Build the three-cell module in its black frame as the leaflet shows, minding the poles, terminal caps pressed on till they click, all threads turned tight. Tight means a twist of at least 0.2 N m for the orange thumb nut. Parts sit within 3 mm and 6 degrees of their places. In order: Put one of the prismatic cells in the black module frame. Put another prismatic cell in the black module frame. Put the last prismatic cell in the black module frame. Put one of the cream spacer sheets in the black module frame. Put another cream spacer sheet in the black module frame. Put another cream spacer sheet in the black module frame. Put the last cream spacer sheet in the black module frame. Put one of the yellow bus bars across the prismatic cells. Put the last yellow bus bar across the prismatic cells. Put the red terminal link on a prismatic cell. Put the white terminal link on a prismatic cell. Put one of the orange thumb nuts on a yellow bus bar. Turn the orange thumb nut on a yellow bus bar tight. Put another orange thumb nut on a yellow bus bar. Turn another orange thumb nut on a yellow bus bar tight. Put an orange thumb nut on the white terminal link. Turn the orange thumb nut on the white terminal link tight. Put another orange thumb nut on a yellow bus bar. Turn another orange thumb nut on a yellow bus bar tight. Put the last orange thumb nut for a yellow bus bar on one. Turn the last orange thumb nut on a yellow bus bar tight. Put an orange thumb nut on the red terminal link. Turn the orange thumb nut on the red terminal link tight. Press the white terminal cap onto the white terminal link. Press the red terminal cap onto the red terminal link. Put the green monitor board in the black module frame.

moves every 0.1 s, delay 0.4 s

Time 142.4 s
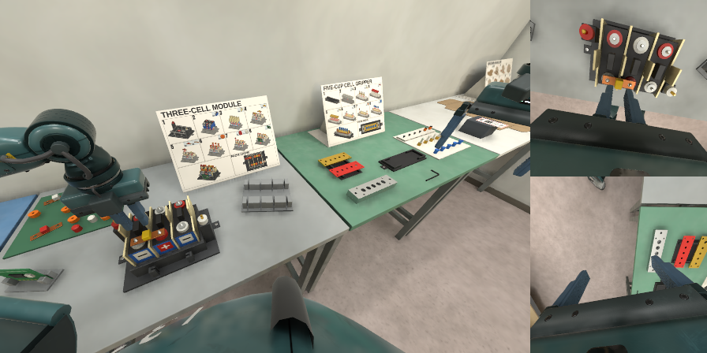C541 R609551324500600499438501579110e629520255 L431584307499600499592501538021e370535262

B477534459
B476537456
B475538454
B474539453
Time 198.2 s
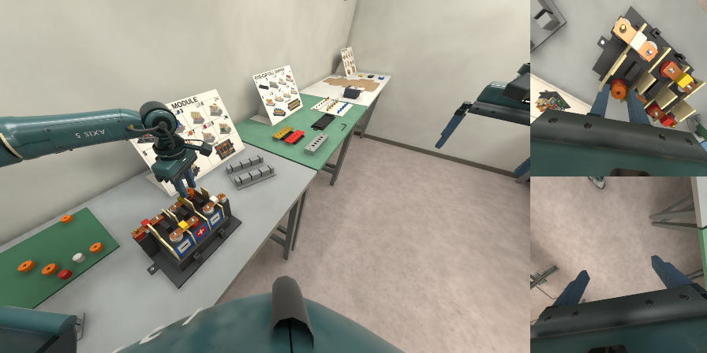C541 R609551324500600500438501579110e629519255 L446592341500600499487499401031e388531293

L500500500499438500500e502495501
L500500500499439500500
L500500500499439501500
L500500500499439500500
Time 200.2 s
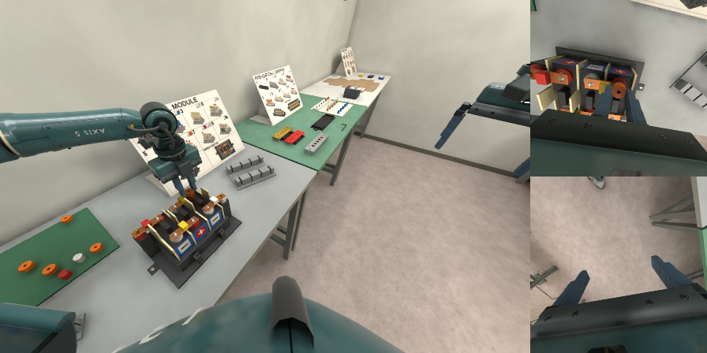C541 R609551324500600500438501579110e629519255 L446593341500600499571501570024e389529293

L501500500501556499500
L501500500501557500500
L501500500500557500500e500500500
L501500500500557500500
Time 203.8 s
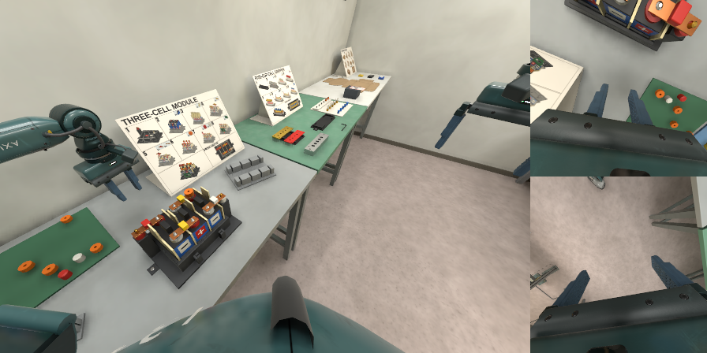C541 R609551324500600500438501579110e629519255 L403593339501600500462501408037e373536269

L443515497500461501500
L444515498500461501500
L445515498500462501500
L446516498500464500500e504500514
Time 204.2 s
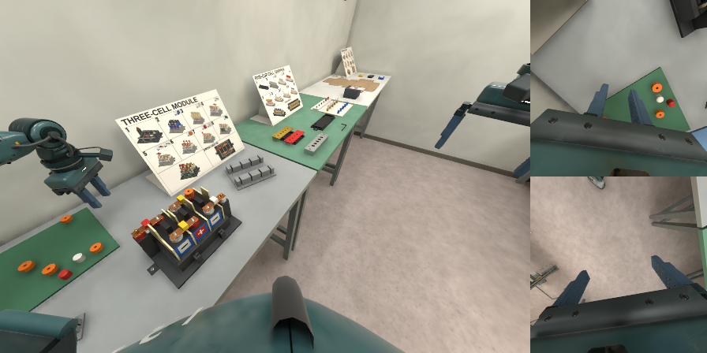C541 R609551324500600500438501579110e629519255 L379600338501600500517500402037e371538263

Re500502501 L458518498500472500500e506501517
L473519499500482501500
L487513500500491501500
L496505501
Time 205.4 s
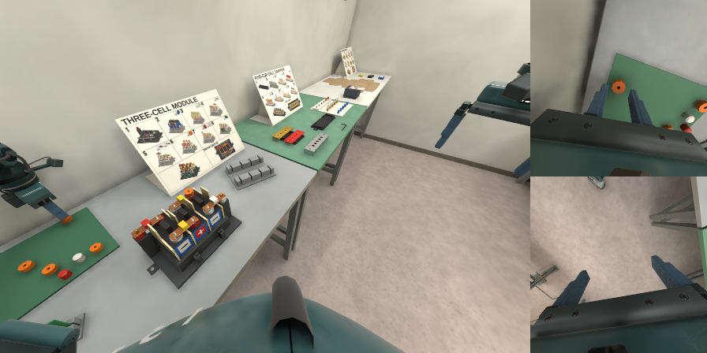C541 R609551324500600500438501579110e629519256 L342614337501600500587499450037e373540271

hold
L500500499500500500500
hold
L502498500500499500500
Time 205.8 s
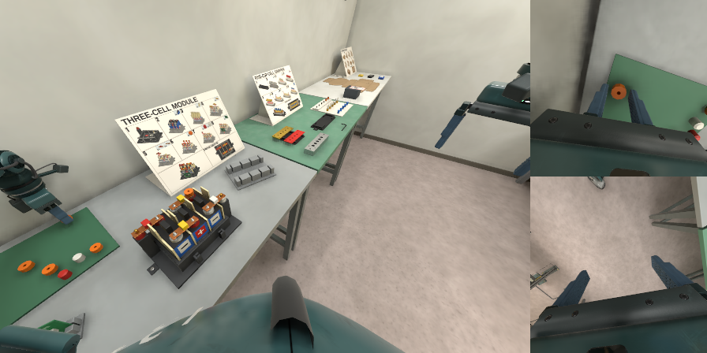C541 R609551324500600500438501579110e629519256 L342619337501600500586499449037e374542272

L511487500500496500500
L523475499500491500500
L539472498500484500500
L551475497500478499500
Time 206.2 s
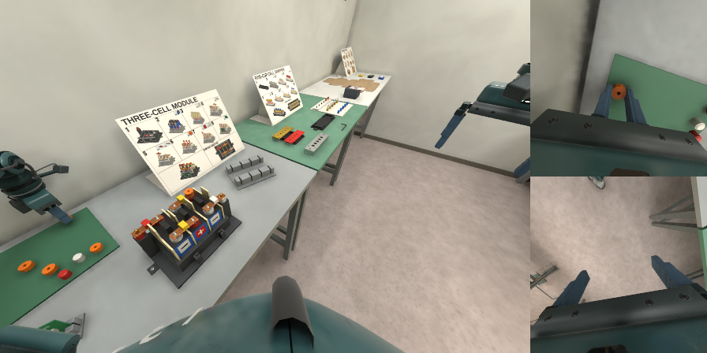C541 R609551324500600500438501579110e629519256 L342619336500600500586500448024e374542271

L557478497499476499500
L559478497499475499500
L559477497500475499500
L559478496500476499500
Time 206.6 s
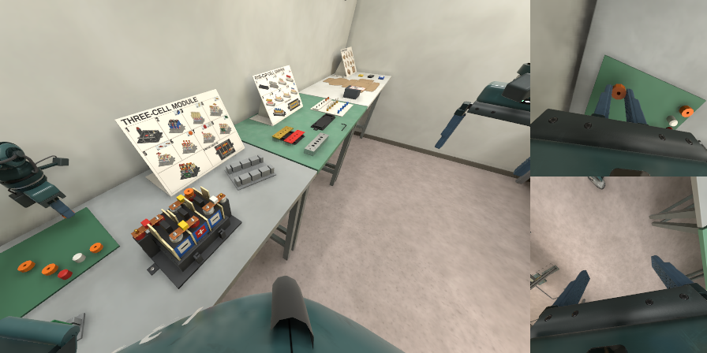C541 R609551324500600500438501579110e629519256 L351611336500600501592501460023e371539264

L559478496499476499500
L560477497499475499500
L559478497499475499500e506492516
L560478497499475499500e506490519
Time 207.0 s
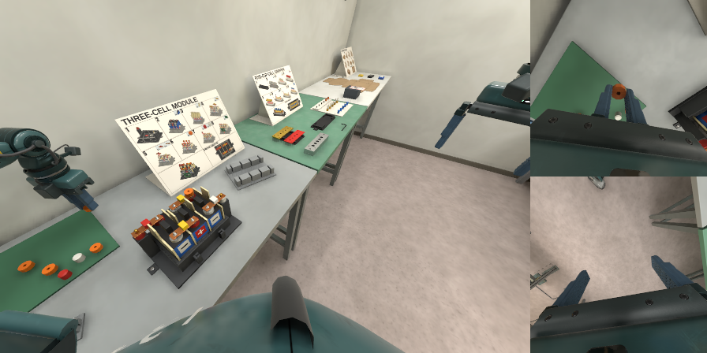C541 R609551324500600500438501579110e629519256 L375601334500600501600500494023e370539259

L559479497499476499500e509487524
L560482496499475499500
L560488497500475499500
L557496497500476499500
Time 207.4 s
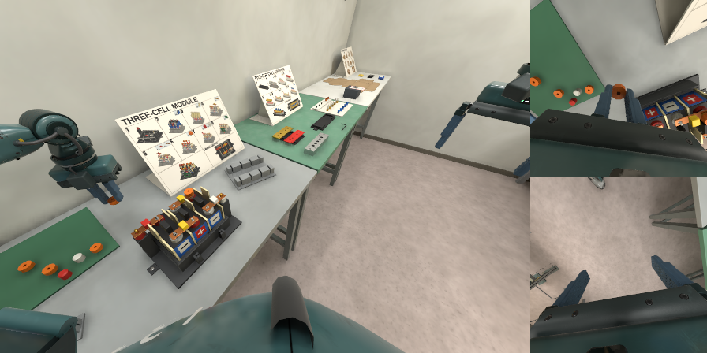C541 R609551324500600500438501579110e629519256 L400592333500600501596500529023e371537263

L543507497499482499500
L528515498499488499500
L512513499500494499500
hold
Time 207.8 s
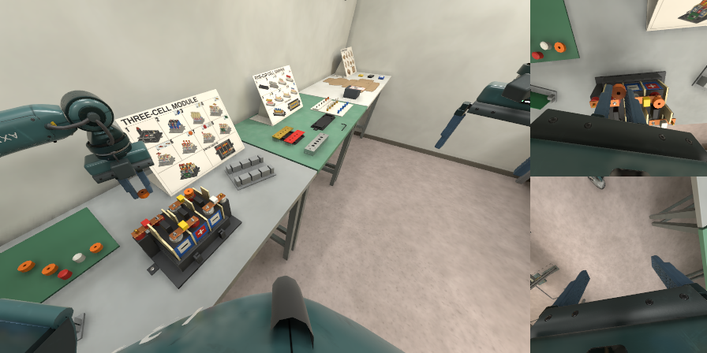C541 R609551324500600500438501579110e629519256 L425584331499600501579500561023e375532274

hold
hold
L501505501
L501509501500500501500
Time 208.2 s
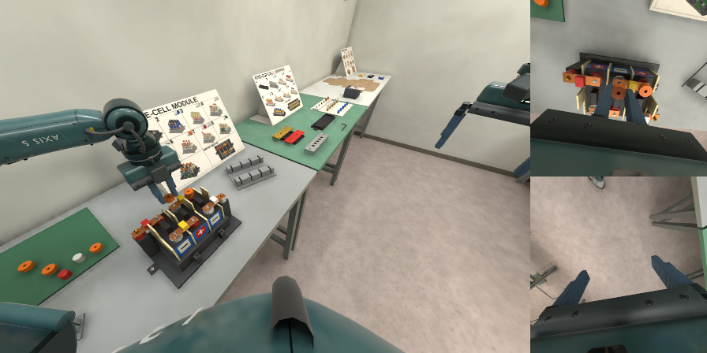C541 R609551324500600500438501579110e629519255 L438588330500600500566500575023e380531282

L500511500
L500509500
L500506500
hold
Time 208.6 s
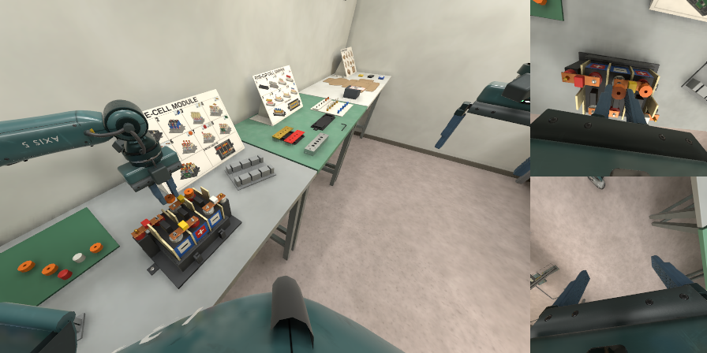C541 R609551324500600500438501579110e629519256 L438589330500600500566500575023e380531282

hold
hold
L499501500500524500500
L499501500500548500500e499500499
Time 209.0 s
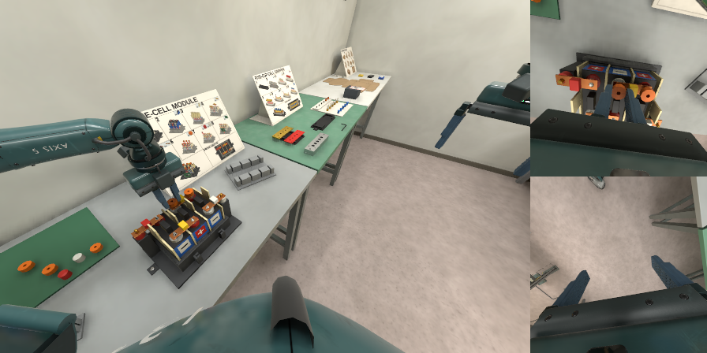C541 R609551324500600500438501579110e629519256 L438592330499600500566500575024e380532283

L499501500500559500500
L499501500500560500500
L499501500500559500500e500499499
L499501500500560500500
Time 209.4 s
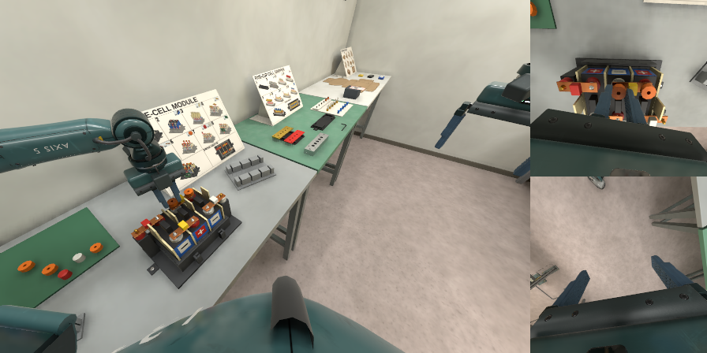C541 R609551324500600500438501579110e629519256 L438592330499600500581501558023e380532283

L499501500500560500500
L499501500500560500500
L499501500500559500500
L499501500500560500500e500498500
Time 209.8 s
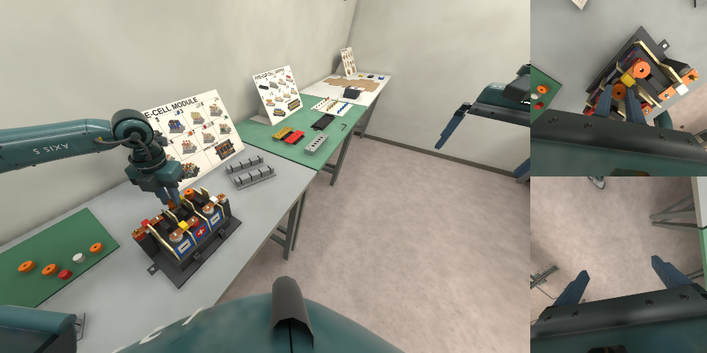C541 R609551324500600500438501579110e629519256 L438592330499600500597501477023e380532283

L499501500500560500500
L500501500500560500500
L500501500500561500500
L499501500501560500500
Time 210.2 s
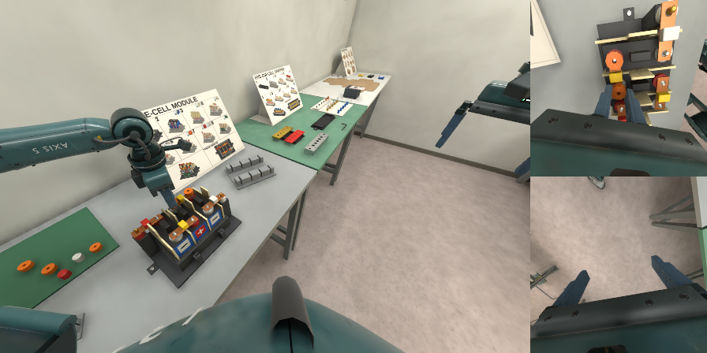C541 R609551324500600500438501579110e629519256 L438592330500600500545500411023e380533282

L499501500501560500500e500498499
L499501500500560500500
L500501500500560501500
L500501500501556500500
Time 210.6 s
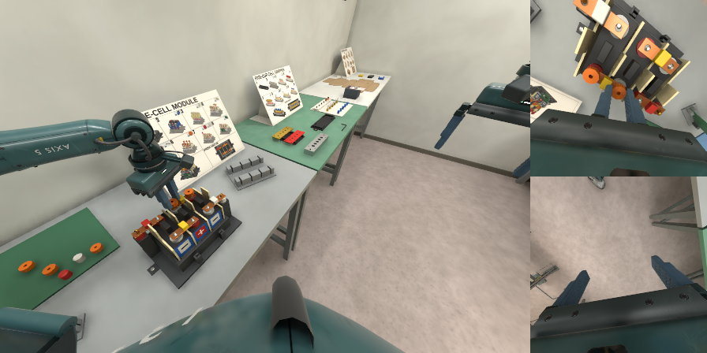C541 R609552324500600500438501579110e629520256 L438593330500600500461500408023e380533283

L499501500500536500500
L499501500500514500510
L499501500500502500508
hold
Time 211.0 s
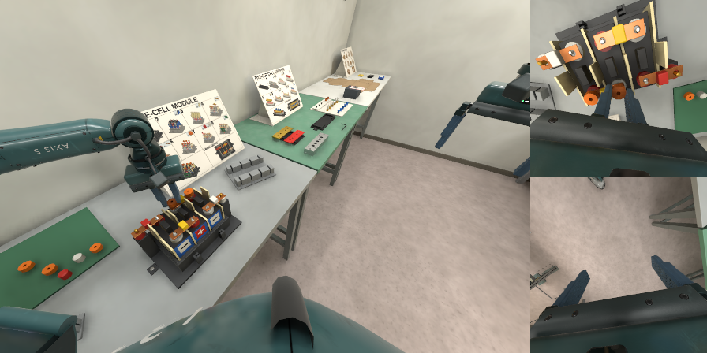C541 R609551324500600500438501579110e629519256 L438593330500600500404499470023e380533283

L501500500
hold
hold
hold
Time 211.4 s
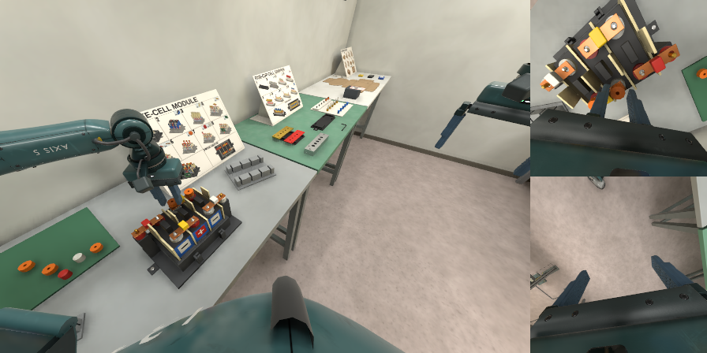C541 R609551324500600500438501579110e629519256 L438593330500600500400500491031e380534282

L500500500500476500500
L500500500500452500500e501498501
L500500500500442500500
L500500500500441500500
L501500500500441500500e501499501
L501500500500440500500
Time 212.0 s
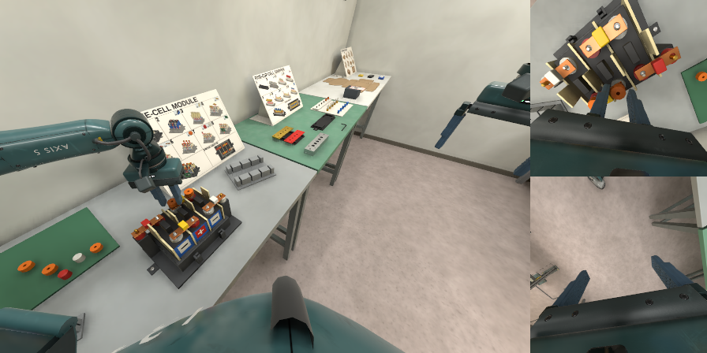C541 R609551324500600500438501579110e629519256 L438593330500600500402500479031e380534282

L501500500500440500500
L500500500500441499500e501497500
L500499501500441499500
L500499500500441500500
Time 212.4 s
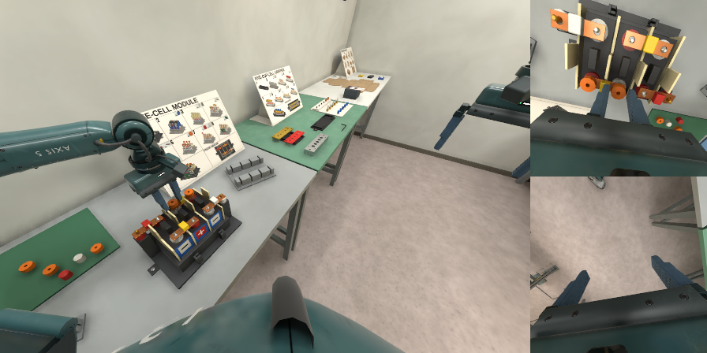C541 R609552324500600500438501579110e629520255 L438593330499600500451500413031e380534283

L500500500499441500500
L500501500500441500500
L500500500500440500500e499498499
L500500500500441500500
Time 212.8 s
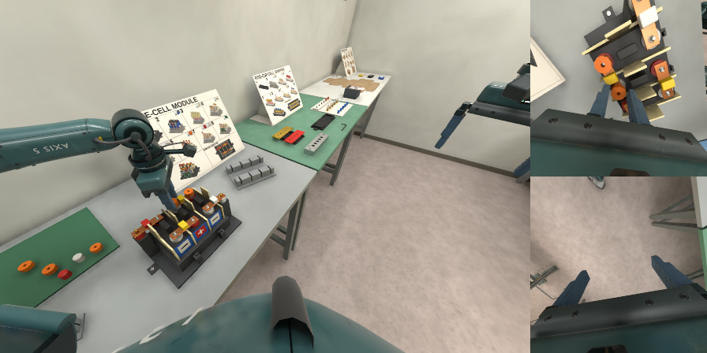C541 R609551324500600500438501579110e629519256 L439592330500600500534500406031e380532283

L500500500500440500500
L500500500500441500500
L500500500500440500500e500498500
L500500500500440500500
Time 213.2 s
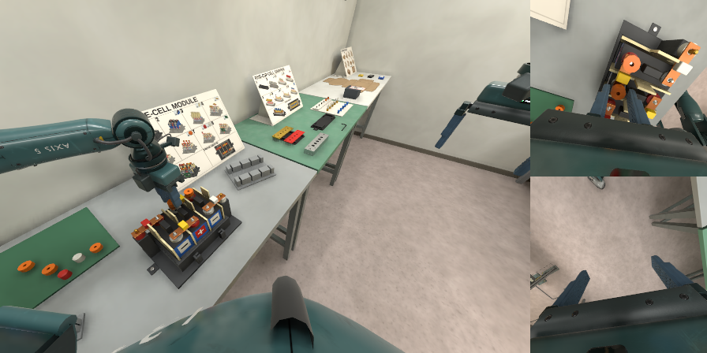C541 R609551324500600500438501579110e629519256 L439593330499600500593501464031e380533283

L500500500500441500500
L500500500500445499500
L500500500500464499500e500497499
L500500500500486500486
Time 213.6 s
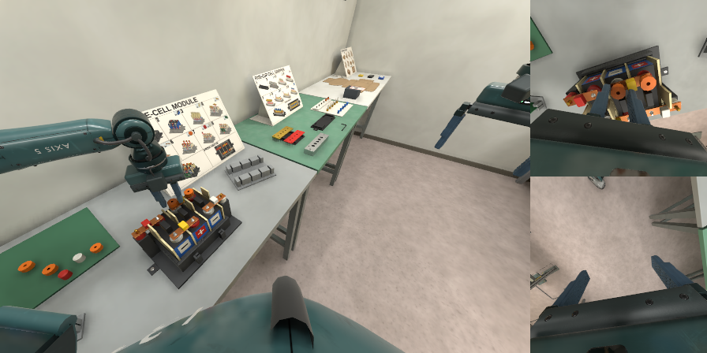C541 R609551324500600500438501579110e629519255 L439593330499600500587501549031e380533283

hold
hold
hold
L500500500500505500500
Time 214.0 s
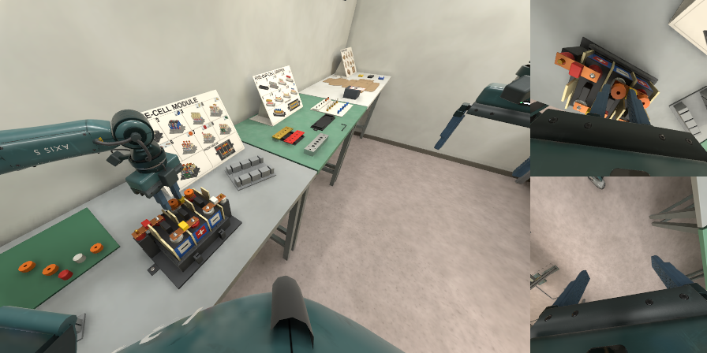C541 R609552324500600500438501579110e629520255 L439593330500600500533500594031e380532282

L500500500500525500500
L500500500500548500490
L500500500500559500500
L500500500500562500500
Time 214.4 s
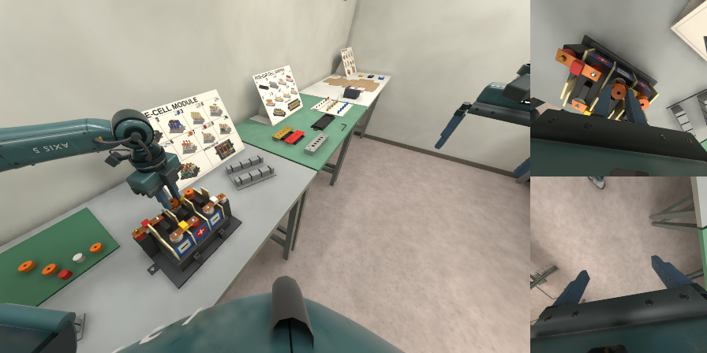C541 R609551324500600500438501579110e629519256 L439593330500600500531500595025e380532283

L500500500500562500500e501499501
L501500501501561500500
L501500501501561500500
L500500500501561500500
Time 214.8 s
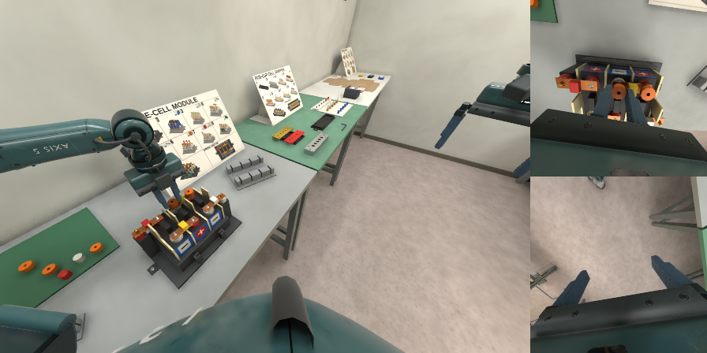C541 R609551324500600500438501579110e629519256 L439593330500600500577500563025e380532283

L500500500500562500500e500499500
L501500500500563501500
L501500500501562501500
L501500500501561500500
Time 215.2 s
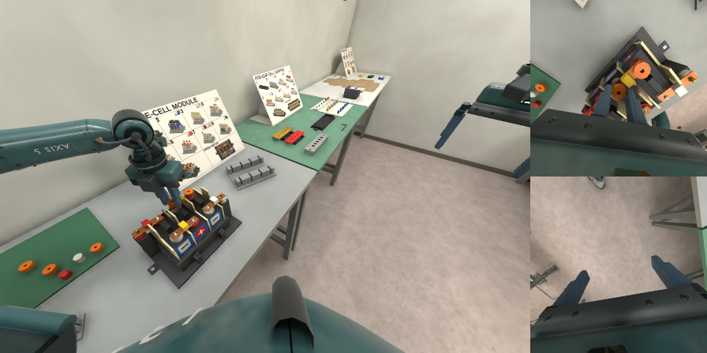C541 R609551324500600500438501579110e629519256 L439593330500600500598500479025e380533283

L500500500500562500500e499500499
L500500500500562500500
L501500500501562500500
L501500499500561500500e500500500
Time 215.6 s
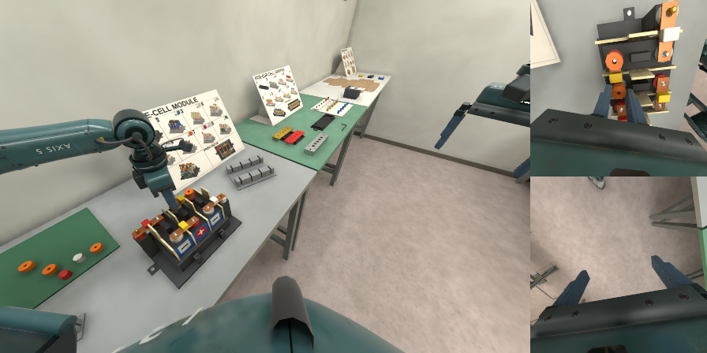C541 R609551324500600500438501579110e629519255 L439593330499600500545500411025e380533283

L501500499500561500500
L500500499500562500500
L500500499500563500500e499500499
L500500499500558500500
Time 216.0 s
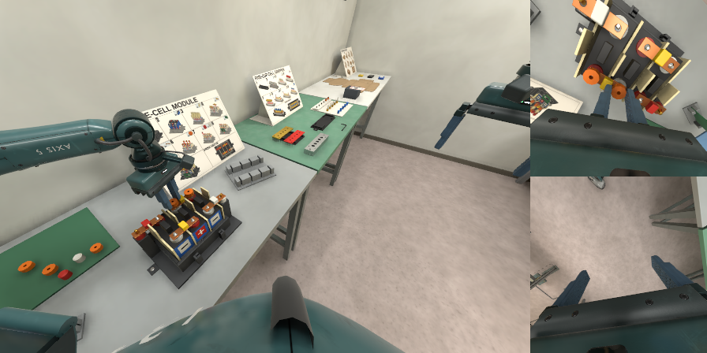C541 R609551324500600500438501579110e629519255 L439593330499600500459499409025e380534283

L500500499499537500500
L500500499499514500510
L500500499500503500506
L500500500500500500500
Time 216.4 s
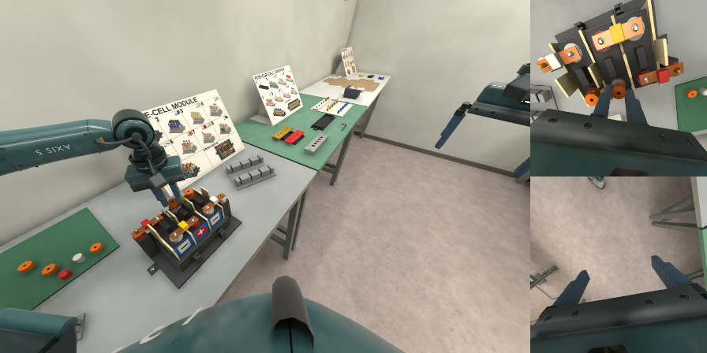C541 R609551324500600500438501579110e629519255 L439593330499600500403499475025e380534283

L500500500
hold
hold
L500500500500476500500
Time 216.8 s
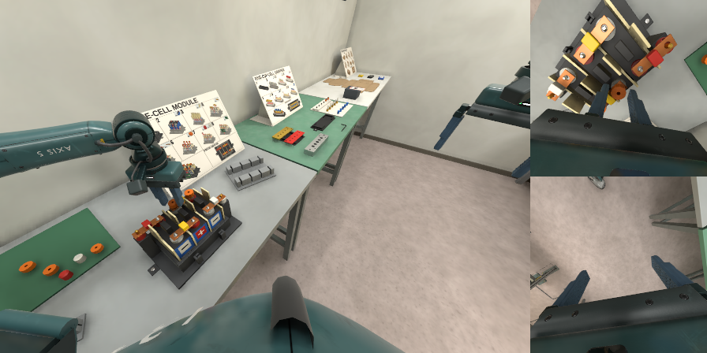C541 R609552324500600500438501579110e629520255 L439593330500600500400500508032e380534283

L500500500500451500500e501497500
L500500500500440500500
L500500501500439500500
L500500501500439499500
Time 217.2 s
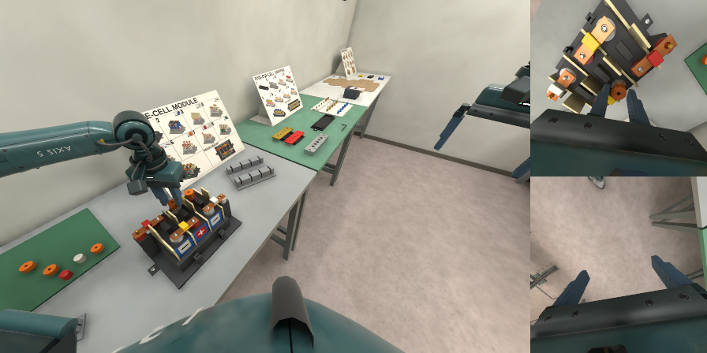C541 R609552324500600500438501579110e629520255 L439593330500600500400500505031e380534283

L500500500500439500500
L500500500500440500500e500496500
L500500500500440500500
L500500500500439499500
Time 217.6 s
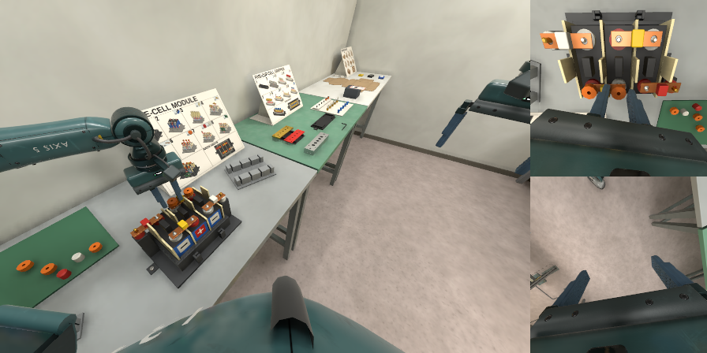C541 R609550324500600500438501579110e629519256 L439592330499600500431500427031e380532283

L500500500500439499500
L500499500500439500500
L500500500499439500500e501497501
L500500500500439500500
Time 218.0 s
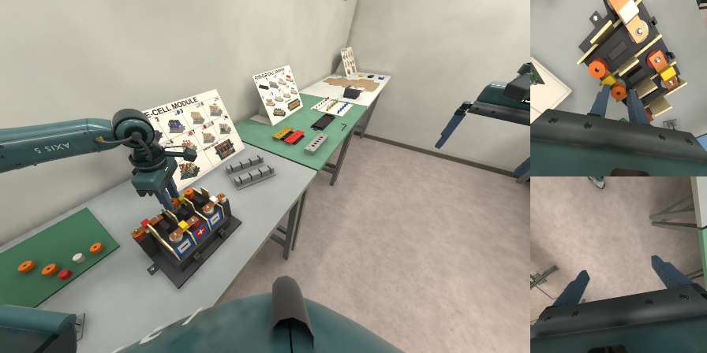C541 R609551324500600500438501579110e629519256 L439593330499600500511500401031e380532283

L500500500500440500500
L500500500500439500500
L500500500500439500500e500499500
L500500500500440500500
